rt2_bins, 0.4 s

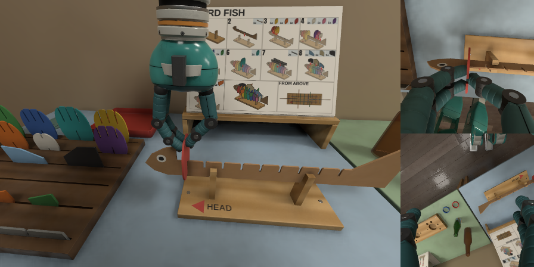R 317 -196 484, 0 0 -100, 0 100 0, 126, tips 0 -75 146, 12 74 147, -12 74 147. L 364 188 129, -2 3 -100, 47 -88 -4, 0, tips 0 8 145, 12 -7 146, -12 -7 146. Base. Head 32 32. Camera 184 47 283, 72 44 -53, 52 -85 0

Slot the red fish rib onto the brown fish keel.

0 128 128 128 128 128 128 0 128 128 128 128 128 128 128 128 128 127 128 120 128 128 128 255 128 128 128 128 128 128 128 128 128 128 128 128 128 128
